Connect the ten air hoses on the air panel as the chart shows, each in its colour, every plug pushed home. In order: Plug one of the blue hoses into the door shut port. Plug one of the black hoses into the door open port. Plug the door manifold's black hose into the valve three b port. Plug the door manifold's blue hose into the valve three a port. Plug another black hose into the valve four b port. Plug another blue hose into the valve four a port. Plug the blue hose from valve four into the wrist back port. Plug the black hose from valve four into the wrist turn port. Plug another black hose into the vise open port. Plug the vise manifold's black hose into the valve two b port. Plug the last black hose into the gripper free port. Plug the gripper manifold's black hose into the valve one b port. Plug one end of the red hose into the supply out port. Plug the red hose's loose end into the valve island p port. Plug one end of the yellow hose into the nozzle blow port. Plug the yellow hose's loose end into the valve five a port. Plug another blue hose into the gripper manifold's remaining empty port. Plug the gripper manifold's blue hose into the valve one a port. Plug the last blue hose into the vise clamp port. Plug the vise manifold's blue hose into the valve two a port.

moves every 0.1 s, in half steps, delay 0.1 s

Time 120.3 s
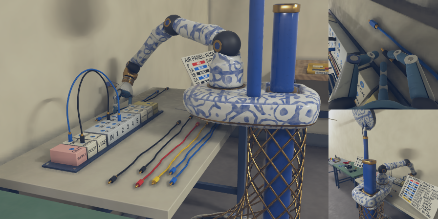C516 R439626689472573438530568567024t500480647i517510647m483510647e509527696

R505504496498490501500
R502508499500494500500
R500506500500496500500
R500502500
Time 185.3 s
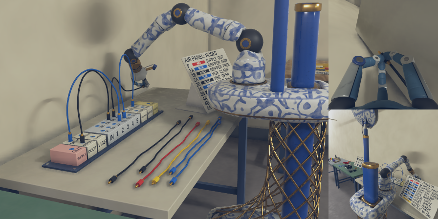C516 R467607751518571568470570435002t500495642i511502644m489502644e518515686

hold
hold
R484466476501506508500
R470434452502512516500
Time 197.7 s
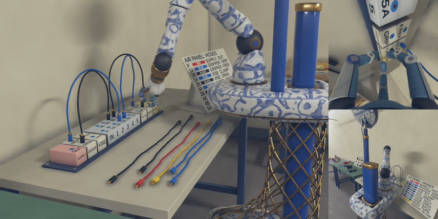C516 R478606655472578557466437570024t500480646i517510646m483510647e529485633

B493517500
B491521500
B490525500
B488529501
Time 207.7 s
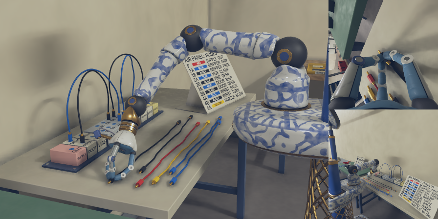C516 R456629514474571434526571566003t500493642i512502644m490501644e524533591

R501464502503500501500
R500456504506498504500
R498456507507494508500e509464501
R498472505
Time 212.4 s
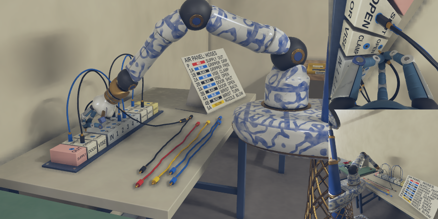C516 R424607580434570528436428526002t500495641i512502644m489502644e523510537

R483504506
hold
hold
R500500500
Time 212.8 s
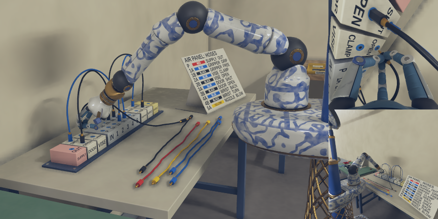C516 R420608582434569528436428526002t500495641i512502644m489502644e521513541

hold
hold
R496506501502500499500
R494512502503500497500
R496512501
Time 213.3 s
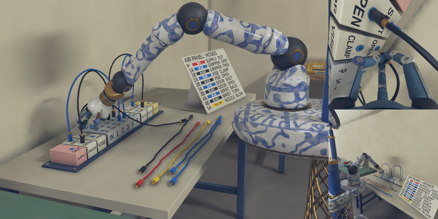C516 R420609582434570528435428526002t500495641i512502644m489502644e520514541

R497508499
R499506498
R500506500
R501506502
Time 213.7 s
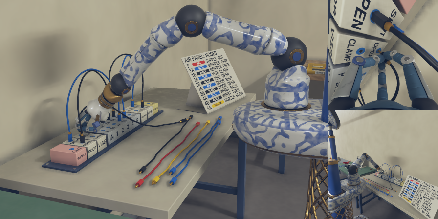C516 R419611582434570528435429526002t500495641i512502644m489502644e520515542

R500508500
hold
hold
hold
R502504499499500498500t500514490i471488477m529487477
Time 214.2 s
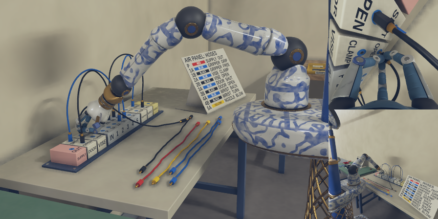C516 R419612582434570528435428526002t500495641i512502644m489502644e519517541

R502508499498500494500t500515489i470487475m530487475
R500510500497500493500
R500510500496500491500
R502512499496500491500
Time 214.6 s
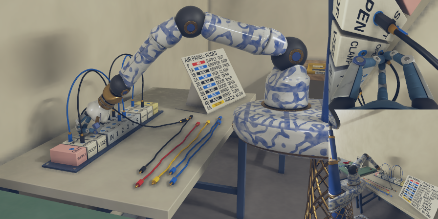C516 R419613582436572528433430526001t500497640i512503644m489502644e519516545

R502514499496500491500t500513491
R501516497496500491500
R502518499496500489500
R504520499
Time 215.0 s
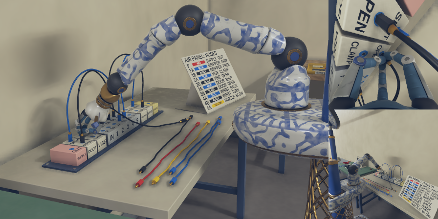C516 R419613582440576527430435528000t500499639i511503644m489503645e519516552

R502520499
R504518499
hold
Ri470485475
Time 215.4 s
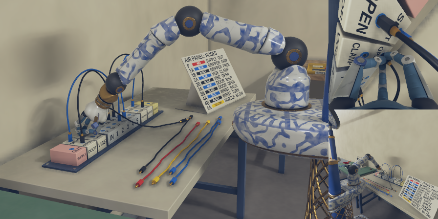C516 R419614582442577526428436528000t500500639i511504644m489504645e519516555

Rt500510493
hold
R502512499t500508494i472486478m528486477
R502506499t500497501i484493490m516493489
R504498499t500485506i500502499m500502499
R504490499t500481508i506506502m494506502
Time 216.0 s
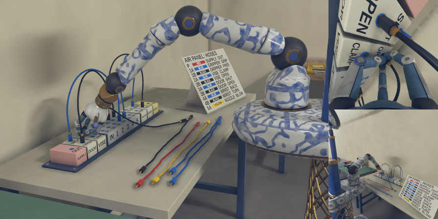C516 R419614582442577526428437528000t500499639i511504644m489504645e519516555

R507482497i507507502m493507502
R513476495i507507503m493507503
R524476489i502502501m497503501
R538478483m500501500
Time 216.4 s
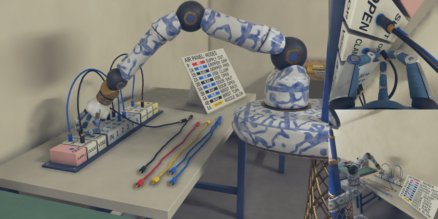C516 R422611581443578525427437529025t500481646i518511647m482510647e520513555

R553480477m501499500
R563484475501500497500
R571486479502500495500
R573488485503498492500
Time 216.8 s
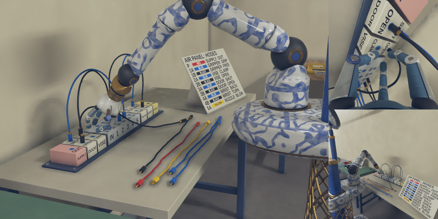C516 R434607576443578525427438528024t500480647i517511647m482510647e525503546

R568490499506496487500
R558492518509494479500
R552494536511490472500
R546492547511488468500
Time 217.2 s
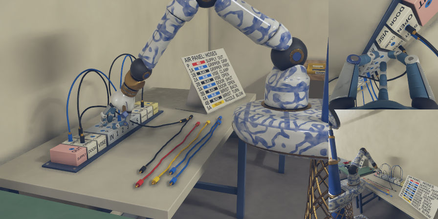C516 R448605577451583527419445522024t500480647i517510647m483510647e531494543

R542490552513486467500
R540490553510486466500
R542494552510486464500
R542496554509484467500
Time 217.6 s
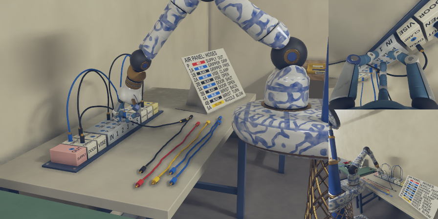C516 R458603588469590531407465509024t500480647i517510647m483510647e534490560

R542498552509486467500
R542498554508486465500
R542500552506486466500
R540500553506486466500
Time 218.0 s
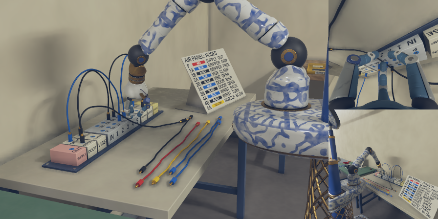C516 R468603600489593534401489497024t500480647i517510647m483510647e536491570

R540500553504484466500
R542500554503484464500
R542500554503486464500
R542500552504486466500
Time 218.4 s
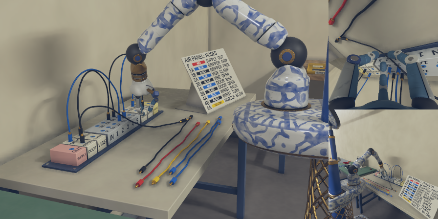C516 R478603612509593537402515485024t500480647i517510647m483510647e535494577

R541502551502486467500
R542504552500486466500e492530529
R542508554499486464500e490536530
R542512552499486464500e486540525
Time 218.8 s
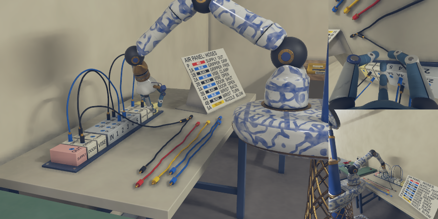C516 R487603623528588539412539475024t500480647i517510647m483510647e534499582

R540514549500488466500
R538518549498488467500
R539522551496488467500
R538524548496490467500
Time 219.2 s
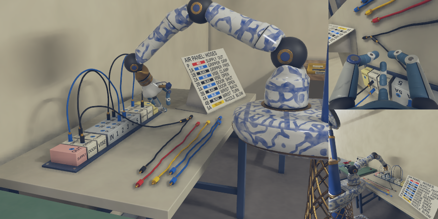C516 R497607635546579540427559465024t500480647i517510647m483510647e531508588

R535528540496492474500
R527536530497494482500
R521540520499496487500
R511538511
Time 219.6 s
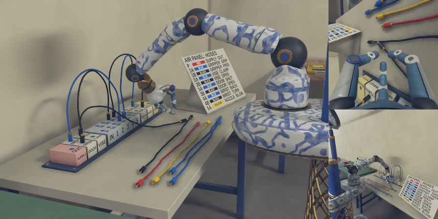C516 R504613643557571540441570460024t500480647i517510647m483510647e528519592

R507528506500498500500
R503512503
hold
hold
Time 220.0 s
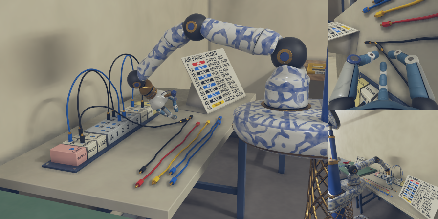C516 R505618644558571541442571459024t500480647i517510647m483510647e527524593

R500500500
R503502503
R515506516501504497500
R529510532502508495500
R537514539502508495500
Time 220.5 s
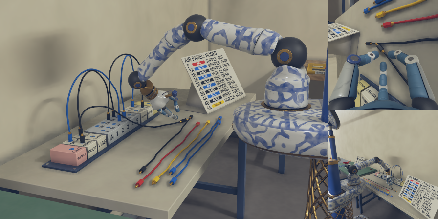C516 R507619646559570540442572461024t500480647i517510647m483510647e528524593

R536516538503508497500
R529518530503506497500
R517520521
R505516518500496500500
